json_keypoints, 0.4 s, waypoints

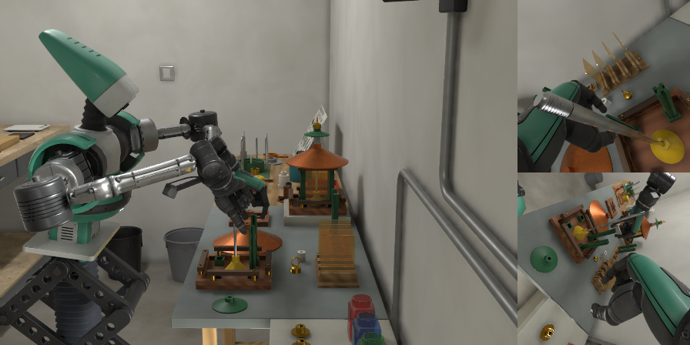R 471 -297 241, 46 6 -89, -13 99 0, 23, tips 15 21 124, 15 73 125, 7 43 74, -10 40 66, -21 39 60. L 482 36 161, 4 1 -100, -100 -4 -4, 18, tips 15 -24 124, 15 -70 125, 6 -43 73, -10 -40 65, -22 -39 57. Base. Camera 573 -1692 700, -4 97 -23, 100 4 -1
{"right": {"points": [415.8, -303.9, 347.3, 473.8, -317.9, 240.9, 468.0, -275.3, 240.8], "thumb": [14.8, 20.5, 124.5], "index": [15.2, 73.5, 125.5], "middle": [6.6, 43.5, 73.7], "ring": [-9.7, 40.0, 66.2], "little": [-21.4, 39.1, 59.6]}, "left": {"points": [477.9, 35.8, 281.3, 463.5, 35.6, 160.7, 501.2, 37.2, 162.1], "thumb": [14.7, -23.9, 123.9], "index": [15.3, -70.3, 125.3], "middle": [6.0, -43.1, 73.3], "ring": [-10.2, -40.3, 65.4], "little": [-21.7, -39.3, 57.3]}, "base": [0.0, 0.0, 0.000]}

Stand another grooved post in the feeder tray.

{"right": {"points": [415.6, -303.9, 347.4, 473.6, -318.0, 241.1, 467.8, -275.2, 241.0], "thumb": [14.9, 20.5, 124.5], "index": [15.2, 73.4, 125.5], "middle": [6.6, 43.5, 73.9], "ring": [-9.8, 40.0, 66.3], "little": [-20.9, 39.1, 59.0]}, "left": {"points": [524.4, 70.5, 322.7, 508.5, 78.2, 202.6, 545.9, 79.1, 203.5], "thumb": [14.9, -24.6, 124.0], "index": [14.5, -69.2, 125.2], "middle": [5.9, -43.4, 73.8], "ring": [-10.2, -40.1, 66.0], "little": [-21.7, -39.3, 59.3]}, "base": [0.2, 0.2, 0.000]}
